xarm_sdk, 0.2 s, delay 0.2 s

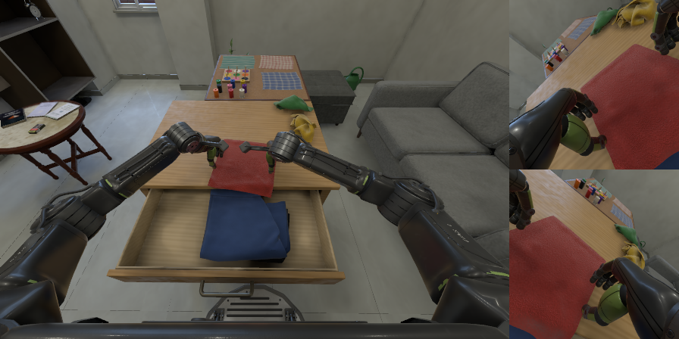R 555 -57 818, 3 4 -100, 100 -4 3, 42, tips 15 18 124, 21 75 126, 4 75 125, -12 76 122, -28 77 109. L 581 143 814, 0 -3 -100, -97 24 -1, 42, tips 15 -18 124, 21 -76 125, 4 -75 125, -13 -76 122, -27 -78 109. Base. Head 0 50. Camera 100 1 1334, 64 0 -77, 0 -100 0
right.set_servo_cartesian([554.8, -57.4, 818.0, 178.1, -2.1, 87.7])
right.set_gripper_position(373)
right.move_thumb(14.9, 18.1, 124.0)
right.move_index(21.2, 75.2, 125.6)
right.move_middle(4.4, 75.3, 125.4)
right.move_ring(-12.3, 75.9, 121.6)
right.move_little(-28.0, 77.4, 109.0)
left.set_servo_cartesian([580.7, 143.2, 813.6, -179.4, -1.7, -104.0])
left.set_gripper_position(376)
left.move_thumb(15.2, -18.0, 124.4)
left.move_index(20.5, -75.7, 125.3)
left.move_middle(3.6, -75.3, 125.2)
left.move_ring(-12.6, -75.6, 121.7)
left.move_little(-27.3, -77.7, 109.0)
base.move(0.0, 0.0, 0.0)
head.move(0.0, 50.0)

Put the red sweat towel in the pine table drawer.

right.set_servo_cartesian([550.5, -55.3, 786.7, 178.6, -2.2, 87.3])
right.set_gripper_position(377)
right.move_thumb(14.8, 18.1, 124.0)
right.move_index(20.7, 75.6, 125.5)
right.move_ring(-12.3, 75.7, 121.7)
right.move_little(-27.9, 77.5, 109.0)
left.set_servo_cartesian([580.7, 143.1, 785.1, -179.3, -1.5, -104.3])
left.set_gripper_position(374)
left.move_thumb(15.3, -17.7, 124.4)
left.move_index(20.6, -75.7, 125.3)
left.move_middle(3.6, -75.2, 125.2)
left.move_ring(-12.5, -75.6, 121.5)
left.move_little(-27.2, -77.7, 108.9)
base.move(0.0, -0.2, 0.0)
